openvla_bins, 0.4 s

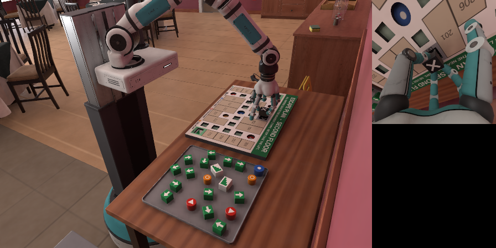R 356 -66 1179, 9 83 55, 86 22 -47, 36, tips 0 -26 146, 90 -29 145, 16 21 146, -15 21 146, -89 -29 145. Base. Camera 689, -9 -83 -55

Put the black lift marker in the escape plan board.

128 132 130 128 128 128 34 128 128 128 128 128 128 128 128 128 128 128 128 128 128 128 128 128 128
